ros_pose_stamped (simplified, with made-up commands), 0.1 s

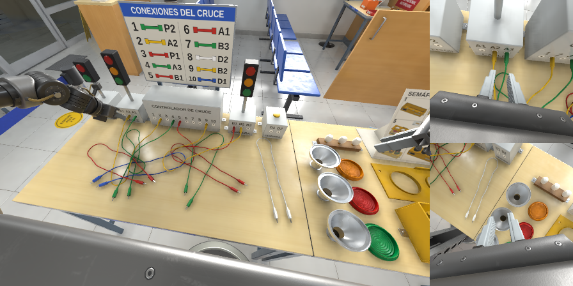R 441 -374 297, 30 30 -91, 71 -71 0, 26. L 608 537 111, 54 -6 -84, -13 -99 -1, 25. Base. Camera 124 12 615, 62 10 -78, 16 -99 0
right_pose: {position: {x: 0.4415, y: -0.3738, z: 0.2967}, orientation: {x: -0.902, y: -0.375, z: -0.199, w: 0.082}}
right_gripper: {position: 0.0259}
left_pose: {position: {x: 0.6081, y: 0.5369, z: 0.1111}, orientation: {x: 0.957, y: -0.062, z: 0.283, w: 0.015}}
left_gripper: {position: 0.0246}
base: {forward: 0.0000, left: 0.0000, turn_left: 0.000}

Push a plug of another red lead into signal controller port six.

right_pose: {position: {x: 0.4419, y: -0.3737, z: 0.2970}, orientation: {x: -0.902, y: -0.375, z: -0.199, w: 0.082}}
left_pose: {position: {x: 0.5829, y: 0.4896, z: 0.1147}, orientation: {x: 0.933, y: -0.233, z: 0.265, w: 0.068}}
base: {forward: -0.0001, left: 0.0000, turn_left: 0.000}
